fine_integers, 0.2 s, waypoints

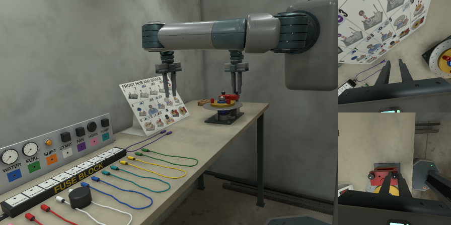R 504 -219 142, 0 0 -100, -100 1 0, 22. L 677 159 184, 0 0 -100, -33 -94 0, 30. Base. Camera -202 1033 394, 70 -67 -24, -71 -70 -9
50434,-21949,14175,-22123,22293,14,2230,67725,15853,18374,-30978,5220,-10,2993,0,0,0

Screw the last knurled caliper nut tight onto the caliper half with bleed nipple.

50411,-21990,13996,-22032,22391,29,3730,67739,15822,18362,-30987,5222,-11,2993,17,-9,-4
